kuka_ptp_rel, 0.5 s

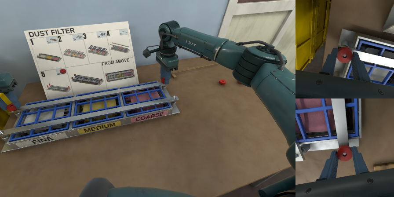R joints 84 31 -81 57 -97 92 -70, 603 -259 74, 0 0 -100, 100 10 0, 30. L joints 88 34 -88 44 -92 89 10, 616 351 73, 0 0 -100, 0 -100 0, 31. Torso joints 263. Base. Head -17 43. Camera 108 -25 457, 70 -22 -68, -29 -96 0

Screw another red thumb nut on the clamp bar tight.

R: GRIP(14.9)
L: PTP_REL {A1 -0.04, A2 -0.12, A3 0.15, A4 -0.29, A5 0.03, A6 0.17, A7 -31.66}
L: GRIP(26.9)
